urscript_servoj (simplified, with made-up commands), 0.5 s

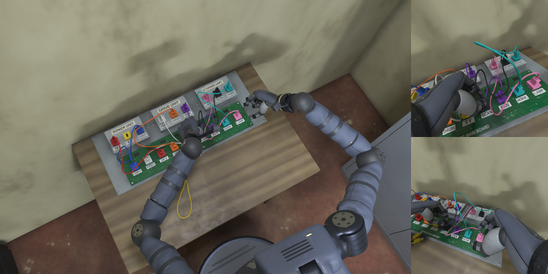R joints 45 55 -35 102 73 -61 42, 588 -234 155, 0 56 -83, 100 0 0, 14, tips 15 27 124, 15 67 125, 7 44 74, -10 40 66, -21 39 60. L joints 62 14 -67 81 37 -64 71, 639 -58 69, 0 -39 -92, -100 -1 0, 3, tips 15 -35 124, 16 -60 125, 7 -45 62, -10 -43 56, -22 -42 51. Torso joints 662. Base. Camera 152 223 1489, 30 -19 -94, -47 -88 3
right: servoj([0.7810, 0.9666, -0.6023, 1.7817, 1.2761, -1.0610, 0.7387])
right: rq_move(218)
right: set_thumb([0.015, 0.027, 0.124])
right: set_index([0.015, 0.067, 0.125])
right: set_middle([0.007, 0.044, 0.074])
right: set_ring([-0.010, 0.040, 0.066])
right: set_little([-0.021, 0.039, 0.060])
left: servoj([1.0834, 0.2416, -1.1625, 1.4177, 0.6402, -1.1162, 1.2358])
left: rq_move(248)
left: set_thumb([0.015, -0.035, 0.124])
left: set_index([0.016, -0.060, 0.125])
left: set_middle([0.007, -0.045, 0.062])
left: set_ring([-0.010, -0.043, 0.056])
left: set_little([-0.022, -0.042, 0.051])
set_torso([0.662])
set_base([0.000, 0.000, 0.0000])

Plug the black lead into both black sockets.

right: rq_move(217)
right: set_thumb([0.015, 0.026, 0.124])
left: servoj([1.0694, 0.2488, -1.1626, 1.4062, 0.6362, -1.0945, 1.2244])
left: rq_move(255)
left: set_thumb([0.019, -0.069, 0.108])
left: set_index([0.023, -0.026, 0.107])
left: set_ring([-0.011, -0.044, 0.055])
set_base([0.000, 0.000, 0.0001])
